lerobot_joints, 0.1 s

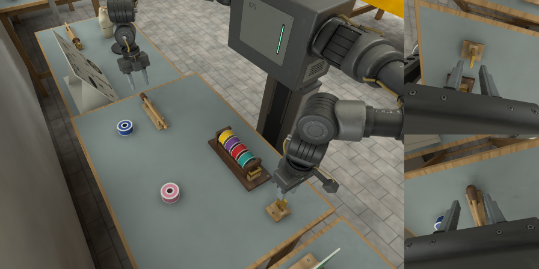R joints 97 50 -104 112 -72 6 66, 481 -296 87, 0 18 -98, -100 6 1, 46. L joints 118 64 -122 130 -77 5 59, 381 405 117, -1 -1 -100, 100 -6 -1, 30. Torso joints 743. Camera 796 591 795, -38 -54 -75, -82 58 0
{"right_j1.pos": 97.2, "right_j2.pos": 49.7, "right_j3.pos": -103.5, "right_j4.pos": 111.8, "right_j5.pos": -71.8, "right_j6.pos": 6.0, "right_j7.pos": 65.5, "right_grip.pos": 42, "left_j1.pos": 117.9, "left_j2.pos": 64.2, "left_j3.pos": -122.5, "left_j4.pos": 130.3, "left_j5.pos": -76.9, "left_j6.pos": 5.0, "left_j7.pos": 59.5, "left_grip.pos": 28, "t1.pos": 743.2}

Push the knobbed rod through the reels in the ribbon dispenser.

{"right_j1.pos": 95.2, "right_j2.pos": 49.2, "right_j3.pos": -103.9, "right_j4.pos": 111.5, "right_j5.pos": -70.5, "right_j6.pos": 3.7, "right_j7.pos": 65.3, "right_grip.pos": 42, "left_j1.pos": 117.9, "left_j2.pos": 64.2, "left_j3.pos": -122.5, "left_j4.pos": 130.3, "left_j5.pos": -76.9, "left_j6.pos": 4.9, "left_j7.pos": 59.5, "left_grip.pos": 28, "t1.pos": 743.1}
